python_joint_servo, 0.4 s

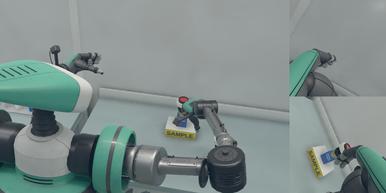R joints 49 108 -47 122 100 -31 -21, 458 -381 184, 30 -13 -95, 80 58 18, 60, tips 15 9 125, 24 84 126, 6 85 126, -10 42 64, -22 40 58. L joints 35 -1 -19 135 14 -81 87, 483 -13 374, 38 -90 -20, -92 -38 -1, 96, tips 15 12 123, 21 -106 124, 4 -106 125, -13 -107 122, -28 -104 102. Torso joints 268. Base. Camera -754 -450 1126, 81 17 -57, 21 -98 1
right.servo_j([0.847, 1.880, -0.821, 2.131, 1.740, -0.546, -0.370])
right.gripper.move(0.060)
right.move_thumb(0.015, 0.009, 0.125)
right.move_index(0.024, 0.084, 0.126)
right.move_middle(0.006, 0.085, 0.126)
right.move_ring(-0.010, 0.042, 0.064)
right.move_little(-0.022, 0.040, 0.058)
left.servo_j([0.612, -0.024, -0.335, 2.349, 0.237, -1.408, 1.512])
left.gripper.move(0.096)
left.move_thumb(0.015, 0.012, 0.123)
left.move_index(0.021, -0.106, 0.124)
left.move_middle(0.004, -0.106, 0.125)
left.move_ring(-0.013, -0.107, 0.122)
left.move_little(-0.028, -0.104, 0.102)
torso.move(0.268)
base.move(0.000, 0.000, 0.000)

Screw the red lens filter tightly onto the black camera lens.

right.servo_j([0.761, 1.676, -0.733, 2.254, 1.344, -0.578, 0.030])
right.move_index(0.023, 0.085, 0.126)
right.move_ring(-0.010, 0.040, 0.066)
right.move_little(-0.021, 0.039, 0.059)
